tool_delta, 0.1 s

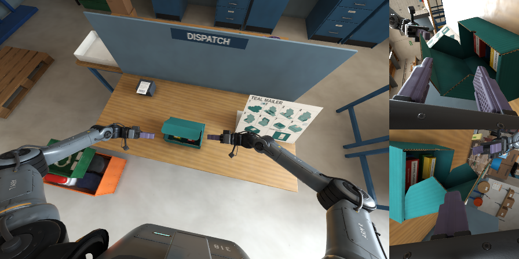R 87 716 230, -91 36 21, -41 -85 -31, 0. L -254 740 246, 96 26 -4, -22 89 39, 60. Base. Head 10 69. Camera 1720, 0 93 36, 100 0 0

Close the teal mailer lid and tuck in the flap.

R456504492533512488500 L510488488469491510500 B500500500
